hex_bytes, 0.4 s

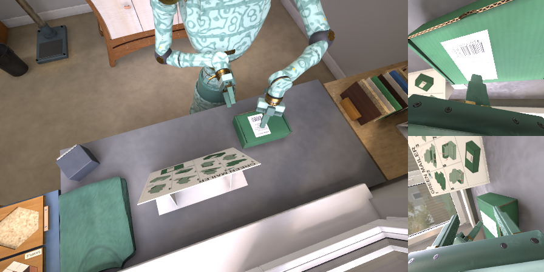R 126 732 457, 26 34 -90, -9 94 33, 70. L 275 768 361, -13 86 -49, 97 0 -25, 0. Base. Camera 872, 0 93 37, 100 0 0

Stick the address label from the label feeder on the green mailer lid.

95378A7988008008005D28ED7A386B800800800FD1800800800
